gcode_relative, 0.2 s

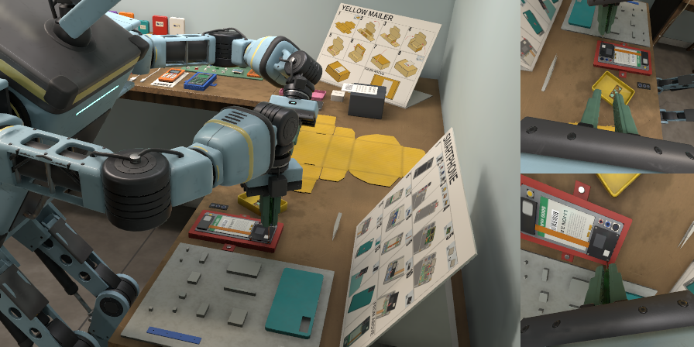R 548 -33 71, 1 0 -100, 84 54 1, 8. L 529 181 126, -4 -72 -70, -100 6 -1, 20. Base. Camera 728 -940 676, -19 86 -48, 97 24 4

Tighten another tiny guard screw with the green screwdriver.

T1 G91 G1 X0.1 Y0.7 Z5.0 A0.5 B-0.1 C-12.7 S0.0
